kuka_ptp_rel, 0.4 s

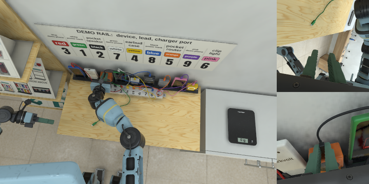R joints 101 -1 -107 56 18 -53 -83, 742 8 111, 91 0 -41, 0 -100 0, 10. L joints 65 71 -51 112 130 -61 19, 416 227 176, -1 -86 -51, 0 -51 86, 22. Torso joints 450. Base. Camera 343 -249 1123, 30 4 -95, 12 -99 0

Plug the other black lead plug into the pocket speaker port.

R: PTP_REL {A1 0.90, A2 0.82, A3 0.30, A4 1.96, A5 0.37, A6 -0.93, A7 -0.58}
R: GRIP(0.0)
L: PTP_REL {A1 -0.09, A2 0.29, A3 0.06, A4 0.44, A5 0.05, A6 0.23, A7 0.04}
